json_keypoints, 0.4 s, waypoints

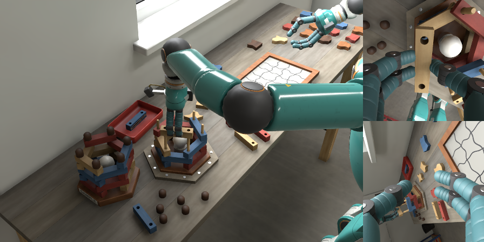R 489 -166 197, 56 66 -51, -33 -39 -86, 28, tips 0 -23 146, 12 22 147, -12 22 147. L 468 426 167, 0 2 -100, 59 -81 -1, 14, tips 0 15 144, 12 -16 146, -12 -16 146. Base. Camera -150 1027 924, 54 -54 -65, -71 -70 0
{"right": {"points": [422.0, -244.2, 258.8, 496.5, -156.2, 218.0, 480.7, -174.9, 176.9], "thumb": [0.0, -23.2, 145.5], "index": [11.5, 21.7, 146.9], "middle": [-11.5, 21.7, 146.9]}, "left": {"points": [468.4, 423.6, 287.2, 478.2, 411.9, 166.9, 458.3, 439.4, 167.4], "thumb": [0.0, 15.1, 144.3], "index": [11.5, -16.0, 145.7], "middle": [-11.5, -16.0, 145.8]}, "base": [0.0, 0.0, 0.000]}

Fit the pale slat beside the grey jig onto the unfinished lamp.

{"right": {"points": [421.9, -245.8, 258.3, 495.8, -157.3, 217.5, 480.5, -175.8, 176.9], "thumb": [0.0, -22.4, 145.5], "index": [11.5, 21.7, 147.0], "middle": [-11.5, 21.7, 147.1]}, "left": {"points": [469.0, 423.7, 283.4, 474.0, 417.5, 163.2, 462.3, 434.1, 163.6], "thumb": [0.0, -6.0, 133.9], "index": [11.5, 0.5, 139.1], "middle": [-11.5, 0.6, 139.2]}, "base": [0.2, -0.3, 0.000]}
